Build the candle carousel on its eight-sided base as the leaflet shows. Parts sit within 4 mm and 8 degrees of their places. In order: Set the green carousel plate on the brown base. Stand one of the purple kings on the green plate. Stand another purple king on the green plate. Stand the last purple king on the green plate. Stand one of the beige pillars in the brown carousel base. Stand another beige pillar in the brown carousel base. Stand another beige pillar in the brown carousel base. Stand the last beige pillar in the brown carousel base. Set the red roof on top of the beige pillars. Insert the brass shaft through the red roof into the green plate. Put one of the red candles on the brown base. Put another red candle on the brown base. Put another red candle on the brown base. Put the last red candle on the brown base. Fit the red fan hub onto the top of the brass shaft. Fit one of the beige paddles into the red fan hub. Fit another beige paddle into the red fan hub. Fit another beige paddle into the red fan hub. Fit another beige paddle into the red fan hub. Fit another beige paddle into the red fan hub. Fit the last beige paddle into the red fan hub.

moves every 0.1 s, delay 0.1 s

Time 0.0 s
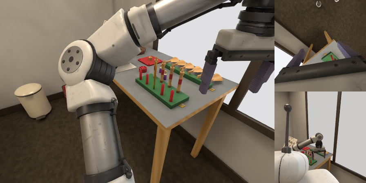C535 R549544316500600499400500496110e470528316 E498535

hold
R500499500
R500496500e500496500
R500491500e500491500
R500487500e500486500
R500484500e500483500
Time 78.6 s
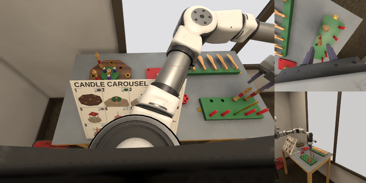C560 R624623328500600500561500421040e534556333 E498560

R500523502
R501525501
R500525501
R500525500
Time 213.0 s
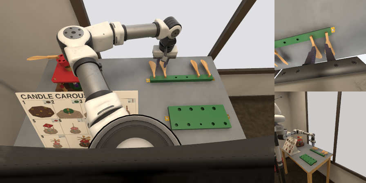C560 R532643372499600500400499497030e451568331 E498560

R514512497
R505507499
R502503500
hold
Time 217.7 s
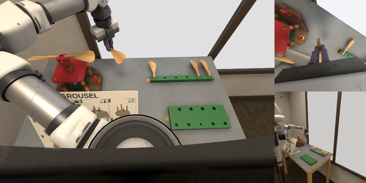C560 R462615378503600498568499573009e423544298 E498560

R467488499501451500500e493495484
R467487499501451500500e493496484
R469487498500451499500e492501485
R468487497500451499500e494497485
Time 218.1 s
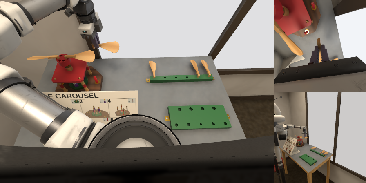C560 R448609377504600501504499600009e419544291 E498560

R468487496501451500500e493501485
R468485494501452500500e494499484
R466486491501453499500e496493483
R463485489501456500500e498487481
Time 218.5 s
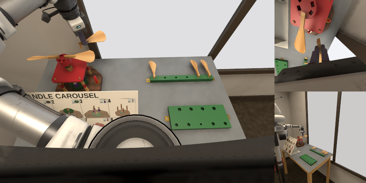C560 R434604375503600504438499579009e416544285 E498560

R464488484500468500500e497490479
R469494481500482500500
R478503485500492500500
R488508491
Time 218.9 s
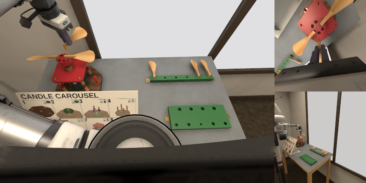C560 R420600369501600506412498548009e415540276 E498560

R496507496
hold
R500501500
hold
hold
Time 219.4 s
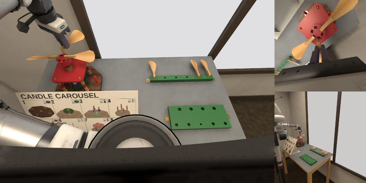C560 R419602367501600505412498547009e414541274 E498560

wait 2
R499503499500499500500
R499506498
R499507498
R500505499
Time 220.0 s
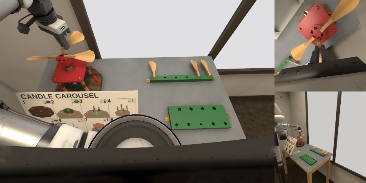C560 R418603367501600505412498547009e413541273 E498560

R500505500
R500506500
R500509500
R500511500
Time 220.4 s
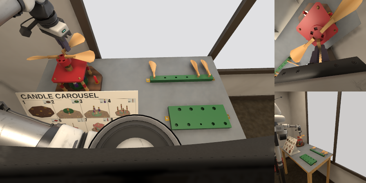C560 R418606367501600505412498547009e413542273 E498560

R500508500
hold
hold
hold
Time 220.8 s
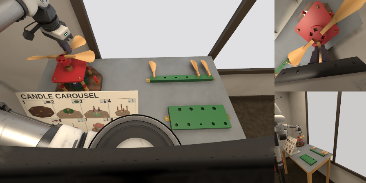C560 R418609366501600505412498547009e413543273 E498560

R500500500500500499511
hold
R500500500500500500500
hold
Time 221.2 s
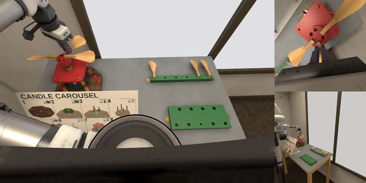C560 R418609366502600505412499547009e412544273 E498560

hold
hold
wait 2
R501490500
R505480500500502500500
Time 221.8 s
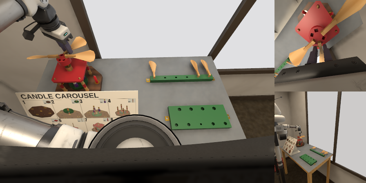C560 R418609367501600505412499547020e413543273 E498560

R519474500500509500500
R535474501500518500500
R547482503499531500500
R551491503499542500510e499515517
